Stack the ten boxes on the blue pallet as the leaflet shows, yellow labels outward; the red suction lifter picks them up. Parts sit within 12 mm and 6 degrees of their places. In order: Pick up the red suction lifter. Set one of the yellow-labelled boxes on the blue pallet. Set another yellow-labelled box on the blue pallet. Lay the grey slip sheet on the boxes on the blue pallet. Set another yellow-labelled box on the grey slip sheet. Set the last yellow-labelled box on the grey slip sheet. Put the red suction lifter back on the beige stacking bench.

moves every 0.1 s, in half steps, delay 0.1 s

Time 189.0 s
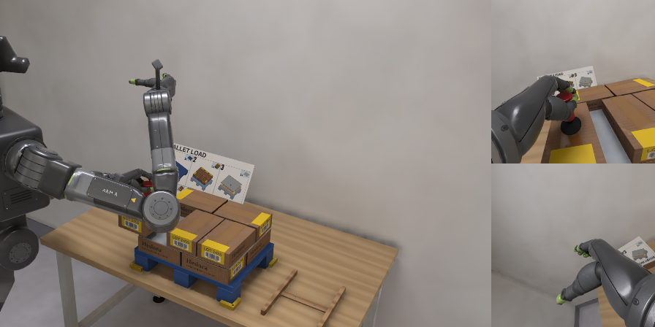C525 R434613641431503572572502569096t515488623i521606624m504606625r487607622l472604602e458671537 L438709632564574521473547416000t521442615i524434623m506428624r491470582l482468568e345711652

L527494479500498500500e542466498
Le518484499
hold
hold
hold
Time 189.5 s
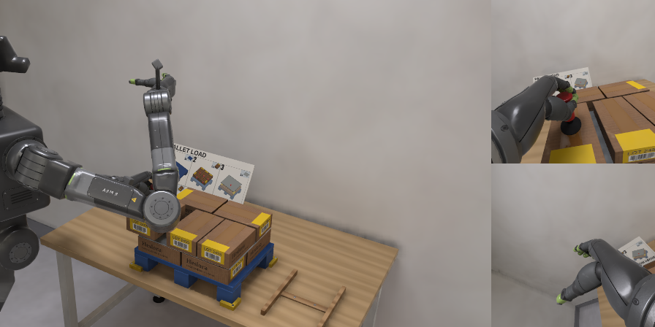C525 R433614641431503572572502569096t515488623i521606624m504606625r487607622l472604602e458671537 L441709630564574522474547416000t521443615i524434623m506428624r491470582l482468568e350707652

hold
hold
L494496501
hold
hold
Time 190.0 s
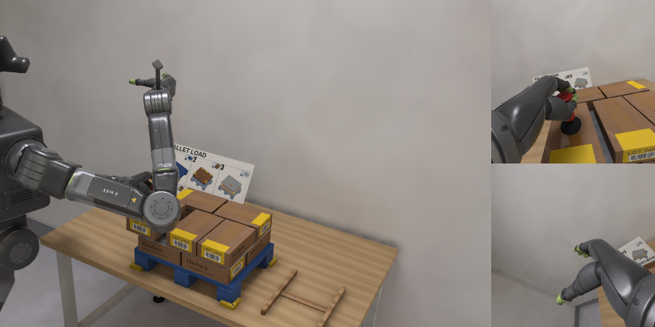C525 R434614641431503572572502569096t515488623i521606624m504606625r487607622l472604602e458671537 L441710630563574522474547416000t521443615i524434623m506428624r491470582l482468568e350707653

hold
hold
L513504506502500500500e511486506
L530512509502500498500e523474512
L536516510e527468513
L528514507e524470510
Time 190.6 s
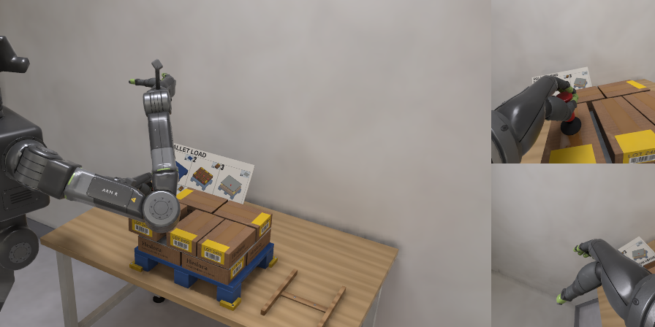C525 R434614641431503572572502569096t515488623i521606624m504606625r487607622l472604602e458671537 L446712631564573522474548416000t521443615i524434623m506428624r491470582l482468568e353703654

L515512505e513482506
L503512504e504494501
L496512501e500502498
L496510501
L499506504492500503500
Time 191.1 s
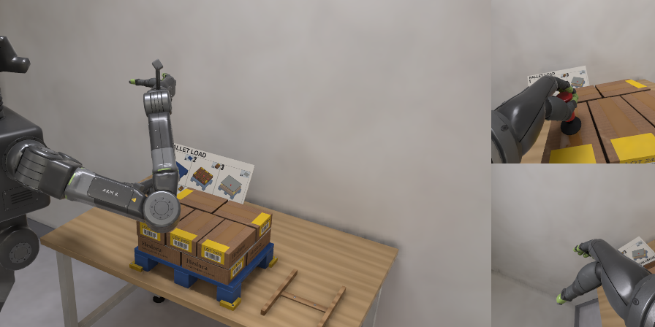C525 R433614641431503572572502569096t515488623i521606624m504606625r487607622l472604602e458671537 L449716632565573522474548416000t521442615i524434623m506428624r491470582l482468568e354701655

L500502510481500507500e500492512
L503498518473500509500e505480526
L504498522472500511500e506472531
L504500522472500511500e504472532
L502502522473500509500e504472532
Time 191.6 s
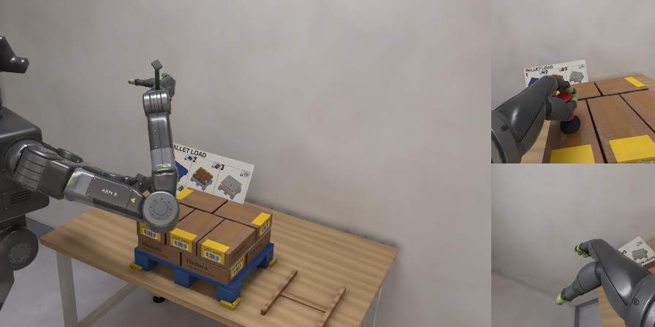C525 R433613640431503572572502569096t515488623i521606624m504606625r487607622l472604602e457671537 L450714634561579509472533410000t521443615i524435623m506427624r491470582l482468568e355696660

L501504518479500508500e503478526
L500502512485500507500e501484518
L499504506491500504500e499492508
hold
L496506503
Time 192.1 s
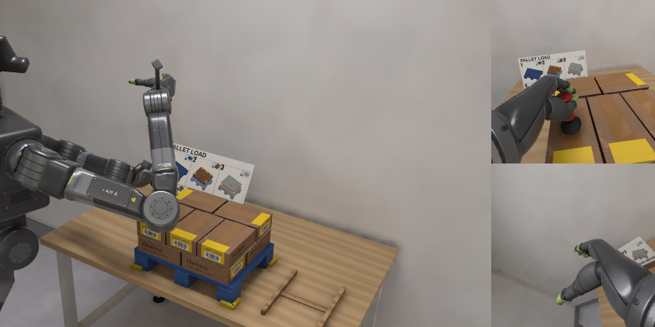C525 R433614641431503572572502569096t515488623i521606624m504606625r487607622l472604602e458671537 L450714636558581499471520406000t521442615i524434623m506428624r491470582l482468568e356692665

hold
hold
L493480507e506482513
L487458517500500500500e505472526
L474452545504502497500e482476548
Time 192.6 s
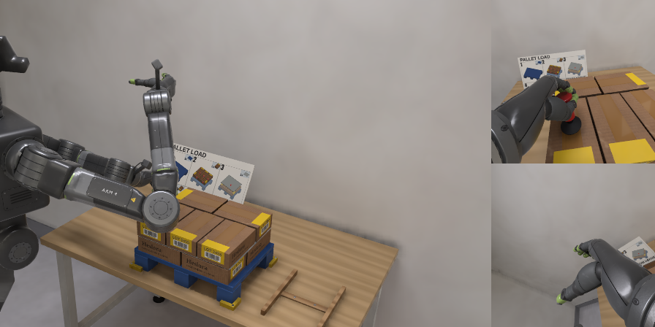C525 R434614641431503572572502569096t515488623i521606624m504606625r487607622l472604602e458671537 L450712637558582499471520406000t520442615i524435623m506428624r491470583l482468568e356690667

L457470575509506496500e451488568
L446490593511506496500e429494580
L442508594511506496500e420498575
L447532587511506496500e418506564
L453552578511506496500e417514549
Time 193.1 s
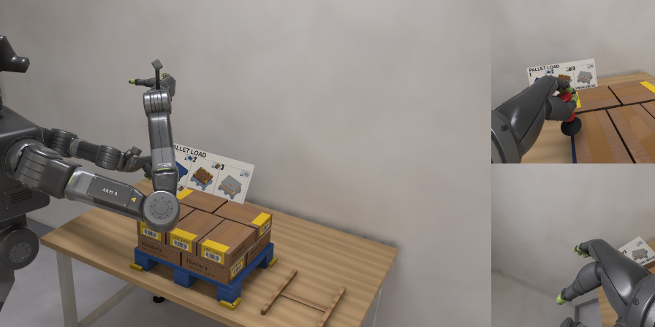C525 R433614641431503572572502569096t515488623i521606624m504606625r487607622l472604602e457671537 L438708657560580503468528410000t520442615i523435623m506428624r491470583l482468568e339688684

L461572566509506496500e425520534
L464582557508504497500e431522523
L465590553508504497500e437524513
L467594553508504497500e443524508
L467594553508504497500e448524503
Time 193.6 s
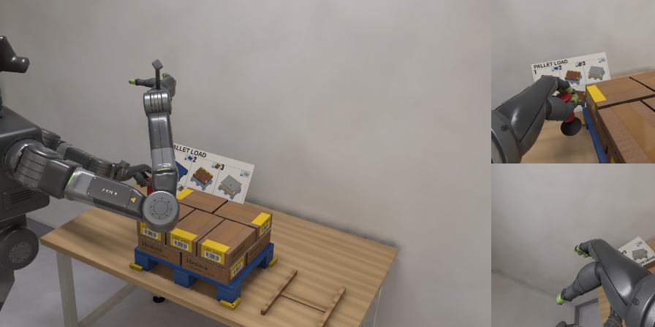C525 R434614641431503572572502569096t515488623i521606624m504606625r487607622l472604602e457671537 L429728672563578507464536414000t520442615i523435623m506429624r491470583l482468568e322694689

L467592553508504497500e453522500
L467590553508504497500e459522497
L466588551506502497500e464522494
L471574542506502497500e474520492
L479558532e482516491
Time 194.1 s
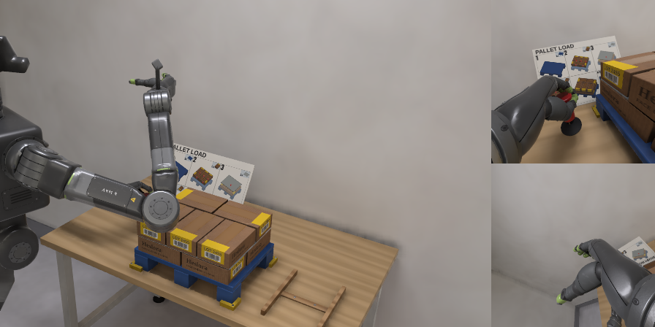C525 R433614641431503572572502569096t515488623i521606624m504606625r487607622l472604602e458671537 L421752685565576509463542417000t520442615i523435623m506429624r491470583l482468568e312699688

L487554517e495518485
L495556505502500500500e504522479
L498544498e509520482
L498528498e506514487
L498514498e503506493
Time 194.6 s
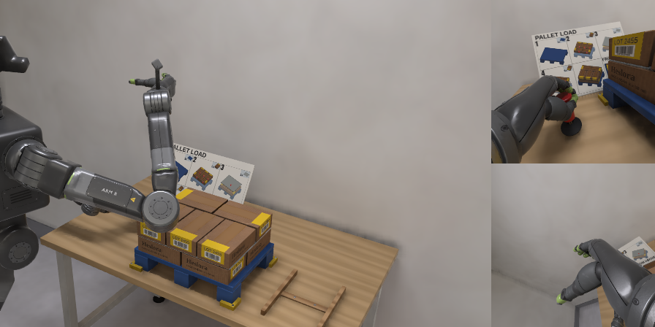C525 R434614641431503572572502569096t515488623i521606624m504606625r487607622l472604602e458671537 L419765688565575510462544418000t520442615i523435623m506428624r491470583l482468568e312704684

L496512501
L496512503498500500500
hold
hold
Lt498505503i499500499m500498499r501499503
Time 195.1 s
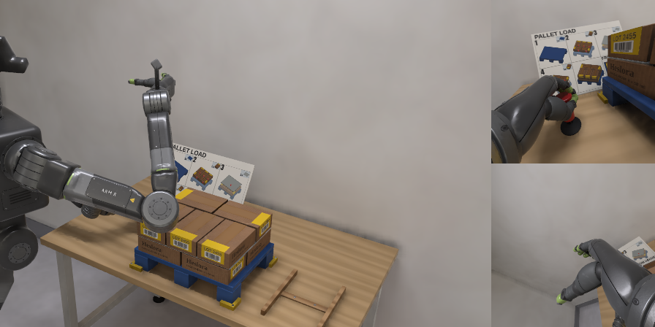C525 R433613640431503572572502569096t515488623i521606624m504606625r487607622l472604602e457671537 L419765688565575511463545419000t520442615i523435623m506429624r490470583l482468568e313704684

Lt498521506i500489501m501488501r501499505
Lt500526508i499488501m501488501r501499506
Lt503531508i498486501m502486501r501498507
L498504502498500498500t500530504i497486500m501488499r500498503
Lt497524501i498487499m500494499r499499500
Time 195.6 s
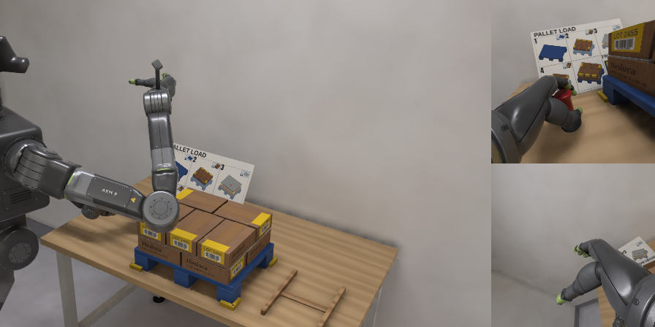C525 R434614641431503572572502569096t515488623i521606624m504606625r487607622l472604602e458671537 L419767688565575510462544418047t521475624i523416624m507411625r492469589l482468568e313704684

Lt495513499i499489498m499499499r498500495
Lt497504499i503492497r498501494
L498496498t498501500i503498499m499501500r499501496
Lt499504501i500504502m499501501r500501500
Lt499506501i498506503m498500501r501500501
